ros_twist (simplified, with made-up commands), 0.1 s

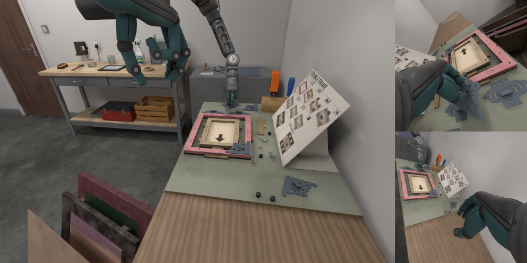R 381 -401 1299, 0 0 -100, 57 82 0, 34, tips 15 22 124, 24 71 125, 6 71 125, -10 40 66. L 257 350 929, -1 0 -100, -41 91 0, 7, tips 15 -35 124, 24 -56 126, 6 -57 125, -10 -43 56. Base. Camera 598 -671 1392, -41 75 -52, 89 45 -5

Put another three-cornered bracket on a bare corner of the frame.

right_twist: {linear: {x: 0.000, y: 0.000, z: 0.000}, angular: {x: 0.00, y: 0.00, z: 0.00}}
right_gripper: {position: 0.034}
right_thumb: {thumb_x: 0.000, thumb_y: 0.000, thumb_z: 0.000}
right_index: {index_x: 0.000, index_y: 0.000, index_z: 0.000}
right_middle: {middle_x: 0.000, middle_y: 0.000, middle_z: 0.000}
right_ring: {ring_x: 0.000, ring_y: 0.000, ring_z: 0.000}
left_twist: {linear: {x: 0.087, y: -0.053, z: -0.002}, angular: {x: 0.02, y: -0.04, z: 0.61}}
left_gripper: {position: 0.000}
left_thumb: {thumb_x: 0.000, thumb_y: 0.000, thumb_z: 0.000}
left_index: {index_x: 0.000, index_y: 0.000, index_z: 0.000}
left_middle: {middle_x: 0.000, middle_y: 0.000, middle_z: 0.000}
left_ring: {ring_x: 0.000, ring_y: 0.000, ring_z: 0.000}
cmd_vel: {linear: {x: 0.000, y: 0.000}, angular: {z: 0.00}}
